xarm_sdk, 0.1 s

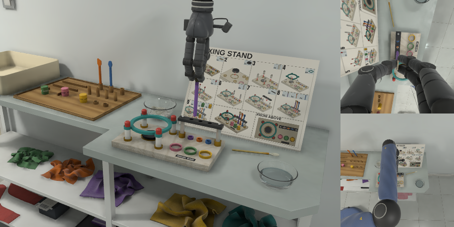R 827 -488 240, -1 0 -100, -91 -41 1, 0, tips 0 -10 176, 15 10 178, -15 9 178. Base. Camera 134 -1137 518, 62 68 -40, 75 -66 3
arm.set_servo_cartesian([826.8, -487.6, 239.8, 179.6, 0.0, -65.8])
arm.set_gripper_position(0)
arm.move_thumb(0.0, -10.4, 176.0)
arm.move_index(15.2, 9.8, 177.6)
arm.move_middle(-15.2, 9.5, 177.7)
base.move(0.0, 0.0, 0.0)

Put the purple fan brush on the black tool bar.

arm.set_servo_cartesian([825.4, -485.5, 239.0, 179.6, -0.1, -65.8])
arm.move_thumb(0.0, -0.4, 171.8)
arm.move_index(15.2, 2.1, 174.1)
arm.move_middle(-15.2, 1.3, 174.1)
